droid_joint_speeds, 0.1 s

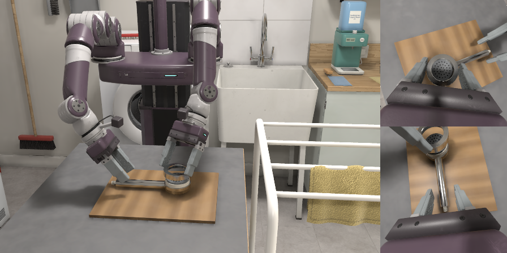R joints -7 75 -1 65 50 48 59, 577 7 60, 0 58 -81, 100 2 1, 51. L joints 4 37 43 77 114 22 36, 574 150 81, 53 -30 -79, -49 -87 1, 76. Torso joints 832. Base. Camera 1508 302 574, -92 -11 -37, -11 99 -1

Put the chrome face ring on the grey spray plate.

[0.00, -0.02, 0.04, 0.04, 0.04, -0.04, -0.07, 0.46, 0.00, 0.02, 0.01, -0.03, 0.02, 0.00, -0.02, 0.29, 0.000, 0.000, 0.000, 0.00]
